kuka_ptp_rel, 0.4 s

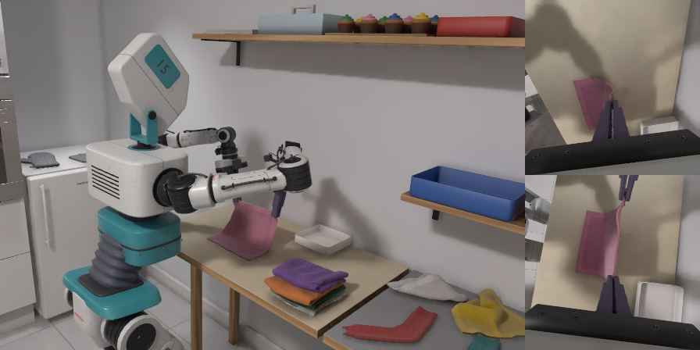R joints 110 50 -105 98 -69 78 -44, 485 -202 930, 4 24 -97, 100 -2 3, 3. L joints 91 21 -78 88 94 -88 -24, 489 9 930, 3 -24 -97, 100 -2 4, 4. Torso joints 288. Base. Camera -655 -1190 1514, 70 65 -28, 69 -72 4

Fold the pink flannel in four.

R: PTP_REL {A1 -3.50, A2 -2.53, A3 -0.38, A4 -4.80, A5 -2.52, A6 -3.43, A7 -2.86}
R: GRIP(0.0)
L: PTP_REL {A1 -1.95, A2 -1.53, A3 -1.27, A4 -4.71, A5 -3.44, A6 2.76, A7 -4.23}
L: GRIP(0.0)
